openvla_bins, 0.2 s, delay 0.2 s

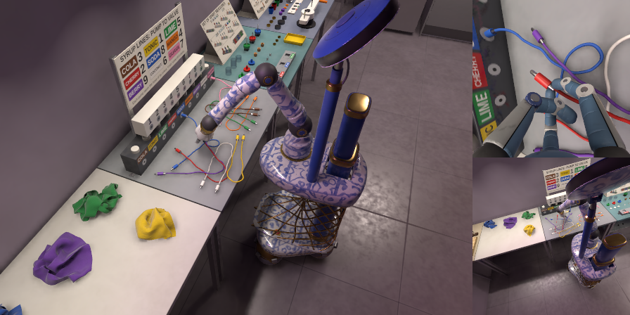R -179 -101 1780, -25 21 95, 39 92 -10, 17, tips 0 28 102, 10 4 146, -10 4 145. Base. Camera 2169, -1 -67 -74

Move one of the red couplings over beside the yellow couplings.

161 122 137 128 165 169 4 128 128 128 128 128 128 128 128 128 128 128 128
